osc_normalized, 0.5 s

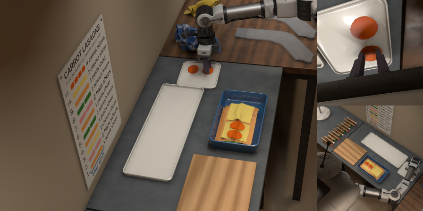R 770 -258 818, -2 1 -100, 5 -100 -1, 26. Base. Camera 403 1284 1980, 27 -72 -64, -96 -28 -9

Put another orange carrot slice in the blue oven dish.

[0.000, 0.000, 0.000, 0.004, -0.004, -0.002, 0.66, 0.000, 0.000, 0.000]
